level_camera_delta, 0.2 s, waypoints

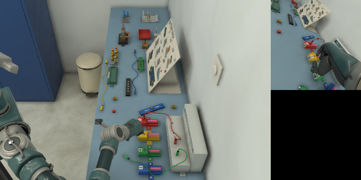R -1 962 711, 15 97 20, 60 -25 76, 12, tips 17 28 106, 17 66 108, 6 43 74, -10 40 66, -22 39 60. Base. Camera 1040, 1 69 72, 100 -1 0

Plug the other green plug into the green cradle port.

R501499500500500500501t500499500i500500500m500500500r500501500l500501500 B500500500
